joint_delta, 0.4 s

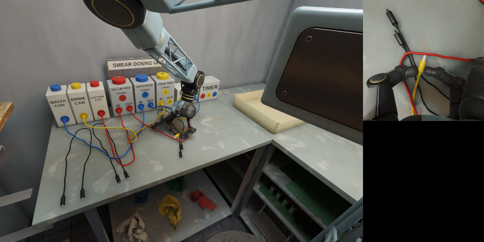R joints -28 97 -50 100 -75 -74 79, 588 -54 808, -9 34 -94, 93 37 5, 11, tips 0 -24 157, 30 121 160, 0 11 161, -30 125 157. Torso joints 803. Camera 119 391 1332, 59 -58 -56, -67 -74 7

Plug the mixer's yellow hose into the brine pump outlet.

R501500500499501500498489t500509498i500496503m500488494r500493506
